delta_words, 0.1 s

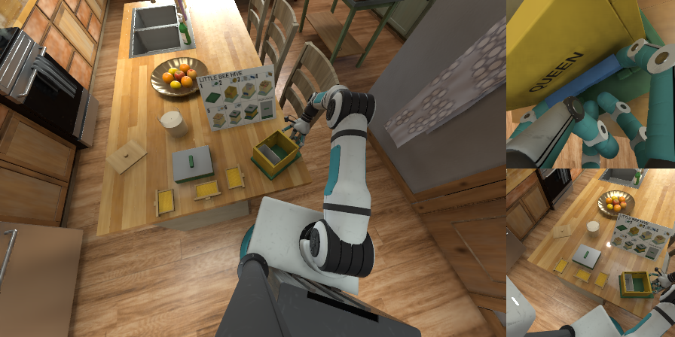R 209 809 527, -42 77 -48, 64 62 45, 24, tips 0 28 99, 51 -17 146, 9 13 147, -9 13 146, -51 -17 146. Base. Camera 859, 0 91 42, 100 0 0

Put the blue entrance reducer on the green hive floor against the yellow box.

R left 1 down 4 near 1 tipaway 0 open 1t500500500i489501499m500500500r500500500l511501499 B500500500
